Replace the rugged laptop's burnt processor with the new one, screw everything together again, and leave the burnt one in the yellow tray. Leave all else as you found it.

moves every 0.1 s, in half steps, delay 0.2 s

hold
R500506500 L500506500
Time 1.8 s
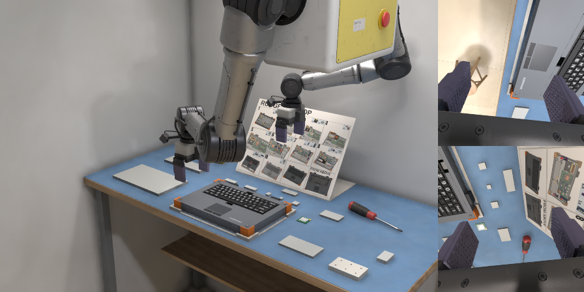C520 R563656693500600500566500575094e638586674 L481666635500600500566500575094e505611557

R500518500e500518500 L500518500e500518500
R500530500e500532502 L500530500e500534500
R500532500e502534502 L500532498e500536498
R500518500e500520500 L500520500e500522498
hold
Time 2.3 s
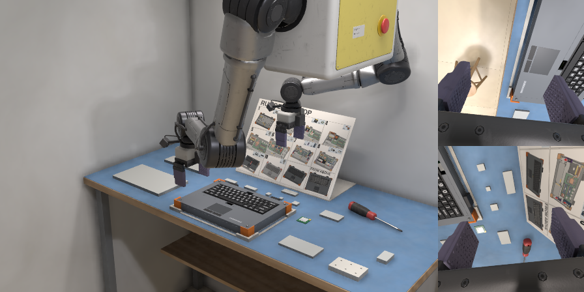C520 R563661693500600500566500575094e638589674 L481671635500600500566500575094e505614557

hold
hold
R500502500
hold
R505506493500498500466 L504492498502506500460
R514514482500496500500 L511478491508514499460
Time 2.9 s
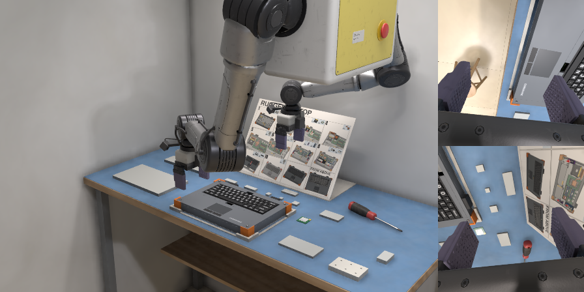C520 R563663693500600500566500575094e638592674 L481672635500600500566500575094e505617557

R530528462500492500500 L520460481516528500460
R545542442500486500500 L531436474526544499500
R558554429500482500500 L540418467534556498500
R565560420500480500500 L548408462536562498468
R565560418500480500500 L550406462538564499500
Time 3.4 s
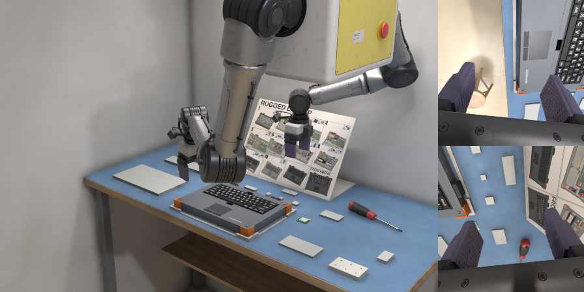C520 R570670684500600500560500580076e643592671 L486661631502599515583490555080e505620547

R565560420500480500500 L550404462538564497500
R563560422500482500500 L550402462538564497500
R561558422500482500500 L550402462538566497500
R551546435500484500500 L550404462538564497500
R537532455500488500500 L548408462536562498500
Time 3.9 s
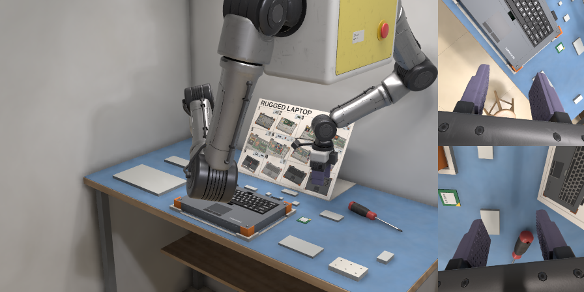C520 R587686663500600500544500590060e653591662 L500635621520588542598480495052e499621526

R521518477 L540422467530552498500
R509508491 L528444479522538499500
L517466488514522498500
hold
hold
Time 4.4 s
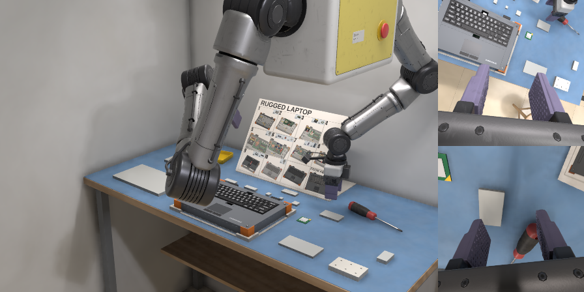C520 R594692654500600500538500593060e656592656 L510616612542576550584487448052e489617516

L500500500
hold
B501500497
B502500486
B505500471
R500500500 B508500457
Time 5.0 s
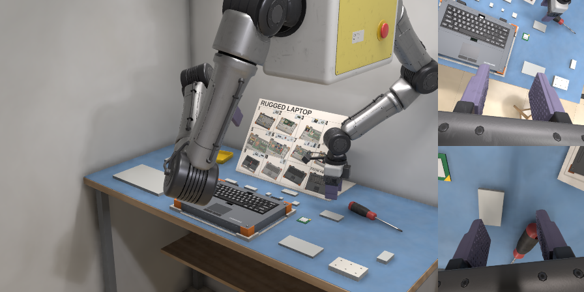C520 R595692654500600500539500592060e656592656 L510615612544575550583487446052e488617516

B511500445
B512501435
L500500500500502500500 B513502428
B513503426
B513503427
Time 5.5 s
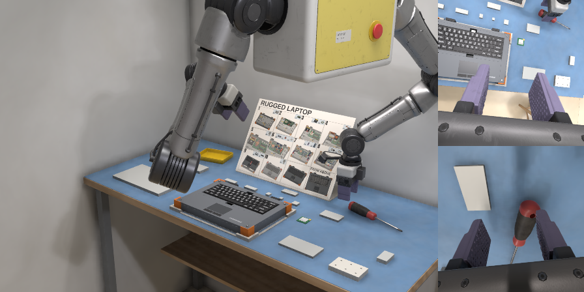C520 R607692651500600500555500583060e667592643 L517615626553575540571487431052e478617533

L500500500 B513503431
B511504438
B509504448
B507503460
B504502474
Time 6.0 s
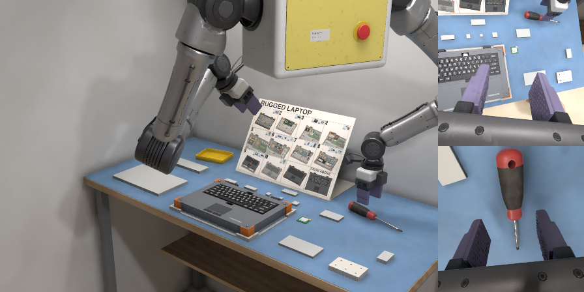C520 R621692642500600500574500567060e678592619 L528615640561575526551487415052e466617561

hold
hold
hold
hold
hold
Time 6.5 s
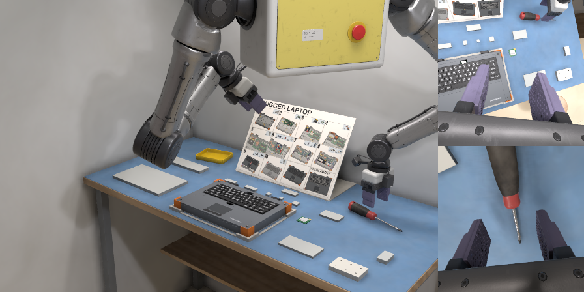C520 R625692639500600500578500562060e680592610 L531615643563575522546487412052e464617571

R495518509
R490538517
R486554520500502500500
R490560515
R495552509
R498536502
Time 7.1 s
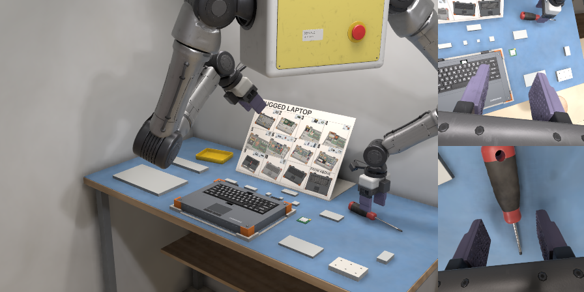C520 R623699641500600500579500562060e675597611 L531615643563575522546487412052e464617570

R500518500
hold
hold
hold
R502500500500500500460
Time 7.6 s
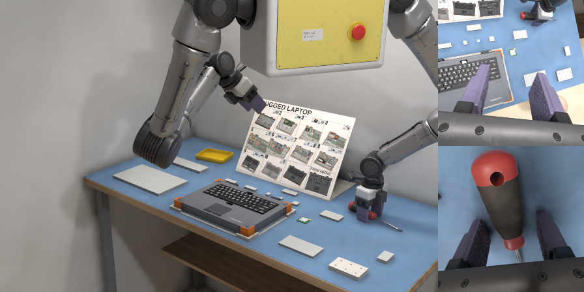C520 R622707642500600500579500561060e669602611 L531615643563575522546487412052e464617570

R500500500500500500460
R500500500500500500460
hold
R500500500500500500460
R500500500500500500460
R500500500500500500460
hold
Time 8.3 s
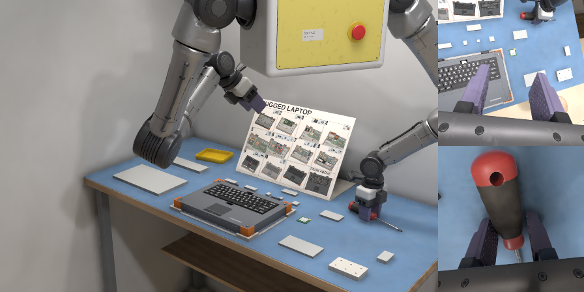C520 R622707642500600500579500561035e669602611 L531615643563575522546487412052e464617570

hold
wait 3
R500490500 L502502500
R498478500 L504504502
R488460503500494504500 L508510503
R472444505503486510500 L510512503
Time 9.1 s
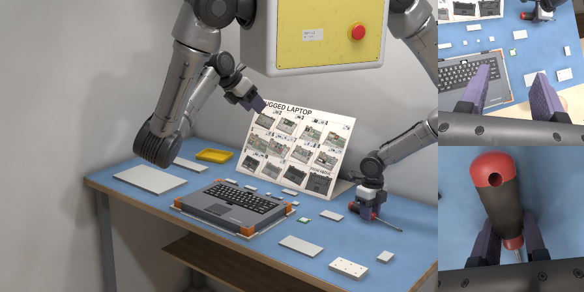C520 R622707642500600500579500561030e670602611 L531615643563575522546487412052e464617570

R445432509504474520500 L510514503500500498500
R421426510507462525500 L513516505
R405422515510454531500 L511516505
R401422514510452533500 L511514505502500500500
R399422514508452533500 L511516505
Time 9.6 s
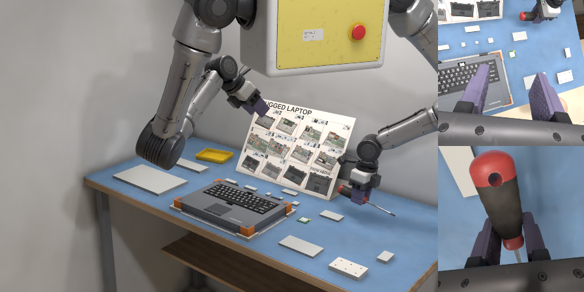C520 R611691644488599503566506575030e675596614 L534618644563574522546487412052e466618570

R397420514508450535500 L512516503500500498500
R397420514510450535500 L513514505
R399420512510452535500 L513514505
R399420512508450535500 L510514503
R401420512508450533500 L508514503502500500500
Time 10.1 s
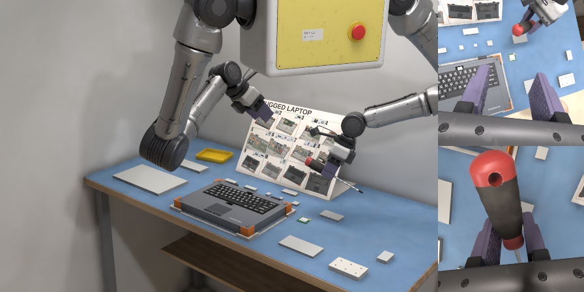C520 R584670648457590499523512597030e675594626 L537623645564574522545487412052e469619570

R405422511510454531500 L507510505
R410426509510456531500 L504506502500500498500
R432444508507466523500 L502502500
R457464507504478516500
R480482502501490508500
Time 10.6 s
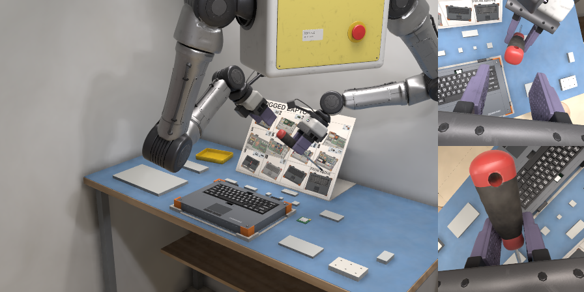C520 R559650650437575482477504597030e665594642 L539625646565573522545487412052e470619569

hold
hold
R500500500
L502502502
L508508503
L517516506500500502500
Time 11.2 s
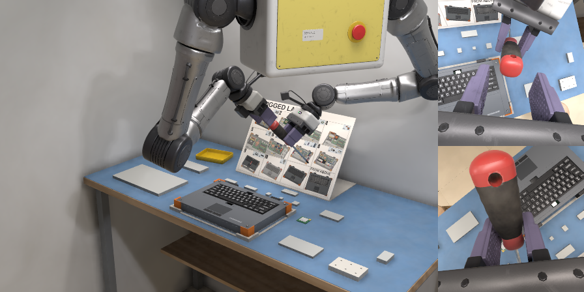C520 R553645651433571477467500594030e662594646 L539626646565573522545487412052e470619569

L523526509
L530534513
L532536512
L531534510
L525528507e526506501
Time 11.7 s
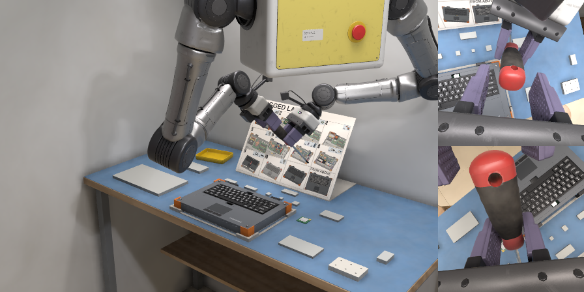C520 R553645651433571477467500595030e662595646 L544631648564573522545487412052e474620570

L517520506
L508510503
hold
hold
hold
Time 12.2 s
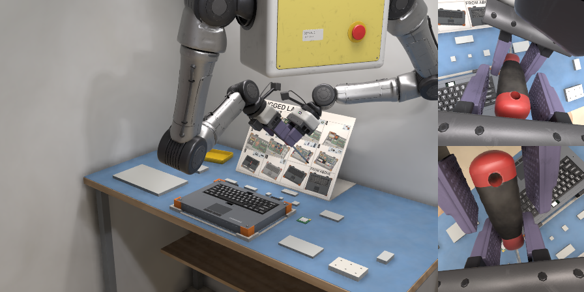C520 R553645651433571477467500595030e662595646 L550637650564573522545487412052e479621571

L500500500500500500460
L500500500500500500460
L500500500500500500460
hold
L500500500500500500460
L500500500500500500461
hold
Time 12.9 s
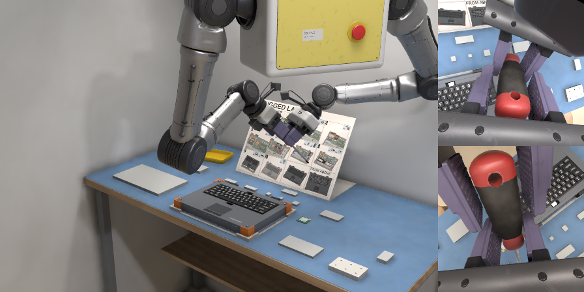C520 R553645651433571477467500595030e662595646 L550637650564573522545487412039e479621571

hold
hold
hold
hold
hold
R500500500500500500522
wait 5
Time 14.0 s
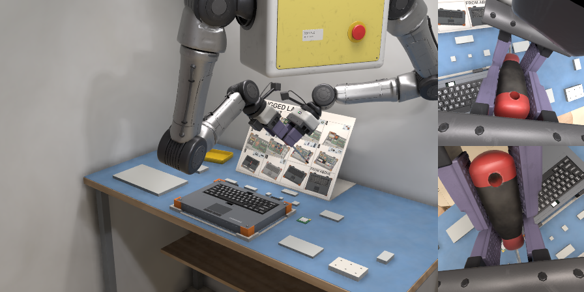C520 R553645651433571477467500595032e662595646 L550637650564573522545487412031e479621571

hold
hold
R504496502
R513486505
R527474509
R544462513500504500500
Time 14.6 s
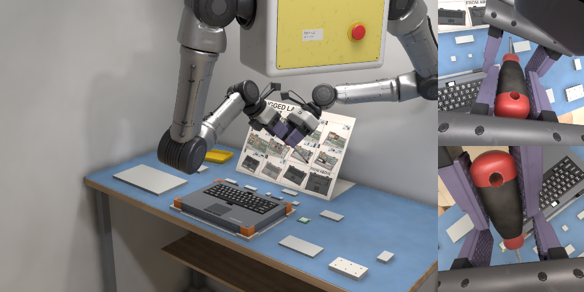C520 R553645651433571477467500595052e662594646 L550637650564574522545487412031e479621571

R552468510496514497500 L495504493498498504500
R555488505491530493500 L483514478493494513500
R552516496489546489500 L462528452485488526500
R553540488484560484500 L441542427479480541500
R550552482482570482500 L426552406472476552500
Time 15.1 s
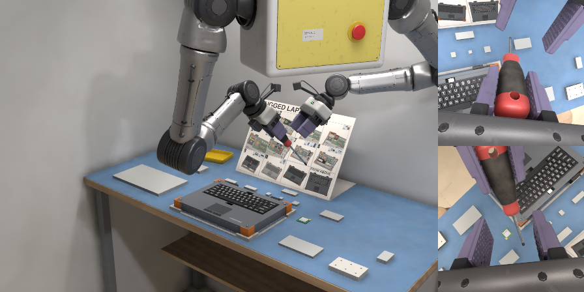C520 R564638654433572482478504598052e673586644 L548639648560577522547487413031e479621570

R552556482484574482500 L419554395469474556500e488496437
R554556483484574482500 L422554401470474554500
R556556483482574482500e503532391 L433552413473476548500
R556558481482574482500 L450542438482484536500
R556558479481574480500 L471530463490492521500
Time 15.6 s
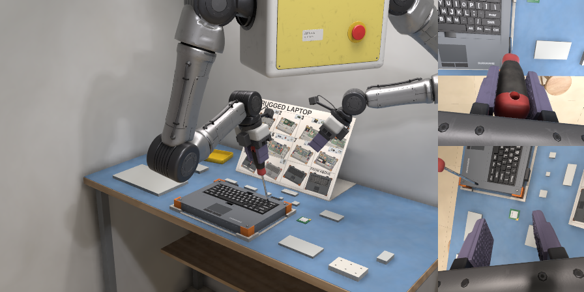C520 R578650650443581510540517590052e680589623 L530652625518598509569494428031e475620555

R558558481483574480500 L488520483495496509500
R558558481483574480500 L496510497
R558558477482574482500
R555556475482574482500
R555554475481572480500
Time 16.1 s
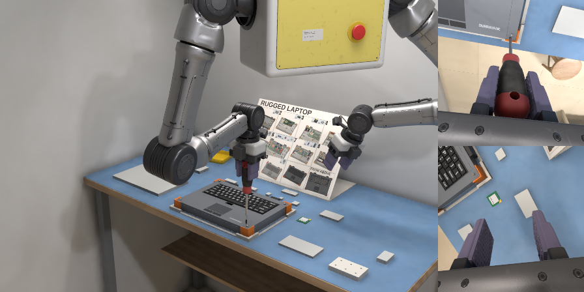C520 R594665645471592526590517541052e675597595 L523659615500600500575500434031e474619550

R553552475482568482500
R544544479486558486500
R530532484491542489500
R517520492493524493500
R508508497
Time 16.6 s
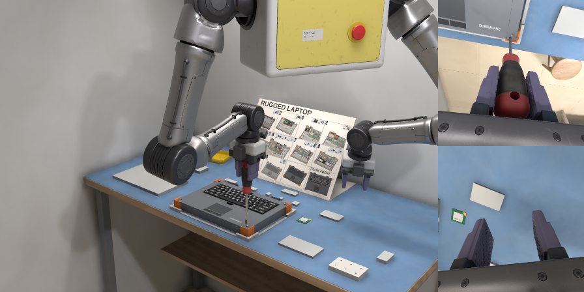C520 R608679639500598520598504479052e663603577 L523659615500600500575500434031e474619550

R500500500500502498500
hold
R498500500
L502500500
L506502499
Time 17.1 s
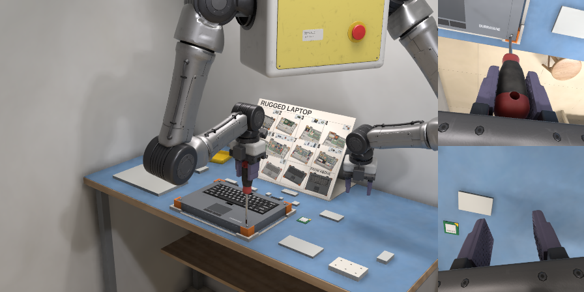C520 R610681637506598517595500468052e659605574 L523659615500600500575500434031e474619550

L506506499
L502512500
L500512500498494500500
L500508500498484500500
L500506500500458502500
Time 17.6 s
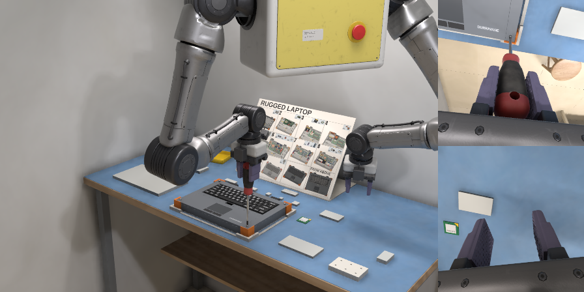C520 R610681637506598517595500468052e659605574 L523661615500600500575500434031e474620550

L500506498500420502500
L498506498500392500500
L498506498500382500500
L500506498500382500500
L500506498500382500500
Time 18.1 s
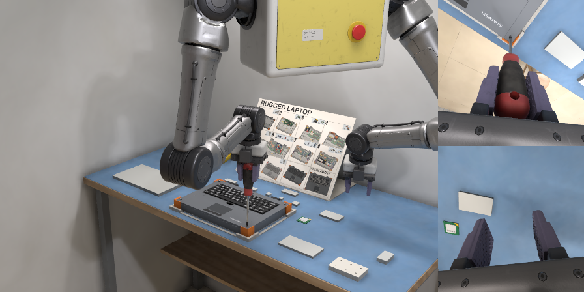C520 R610681637506598517595500468052e659605574 L523661616500600500598500482031e487621543

L500506498500380500500
L500506498500380500500
L500506496500382498500e613474488
L500506496500382498500e580478494
L500506496500382498500e542486499
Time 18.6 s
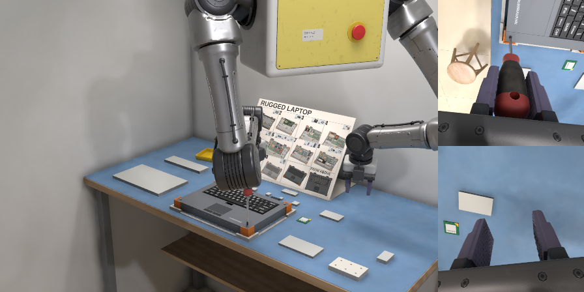C520 R610681637506598517595500468052e659605574 L523661616499600500562501578031e517618534

L502506496500382498500e510496499
L502506496500380498500e496502498
L502506498500380498500e494502499
L502506498500408498500e494502501
L504506498500454498500
